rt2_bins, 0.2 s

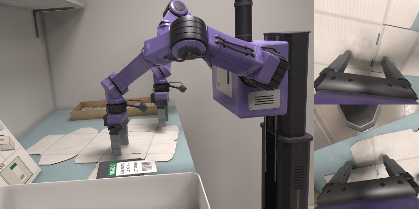R 354 -102 37, 1 5 -100, 23 97 5, 94. L 528 115 21, 0 0 -100, 23 97 0, 94. Base. Camera 483 1153 391, -8 -97 -22, -99 10 -7

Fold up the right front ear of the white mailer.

0 128 128 128 128 128 128 0 128 128 121 128 128 128 0 128 128 128
